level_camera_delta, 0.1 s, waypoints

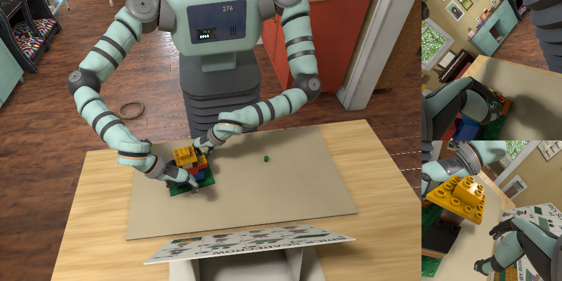R -139 697 437, 0 100 0, 99 0 -12, 56, tips 12 5 104, 18 74 105, 4 73 105. L -83 765 615, -1 100 2, 99 1 -10, 8, tips 11 -27 104, 18 -49 105, 3 -46 104. Base. Camera 1594, -6 75 66, 100 8 0

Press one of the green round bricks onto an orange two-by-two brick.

R500490500500500500494t500504500i500499500m500500500 L500500500500500500492t500499500i500501499m500500500 B501500500
